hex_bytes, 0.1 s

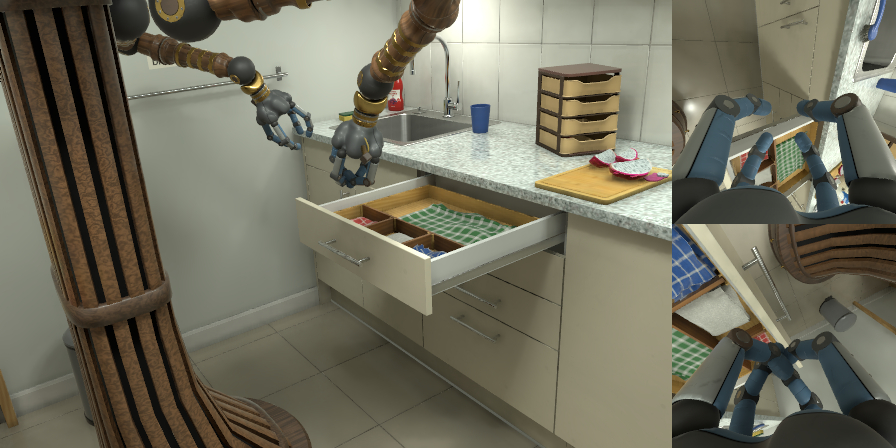R -12 430 1400, -31 92 24, -72 -39 57, 0, tips 0 1 136, -2 0 154, -14 0 154, 2 -13 157. L -156 393 1849, 49 82 31, 11 -41 91, 57, tips 0 39 179, 38 0 179, 0 -39 179, -38 0 179. Base. Camera 1413, -3 35 93, 100 8 0

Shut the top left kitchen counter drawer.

800800800800800800EB38008008008008008007E680D7FD8057EC804800800800800800800B4D80080080080080080080080080080080080072D87A804
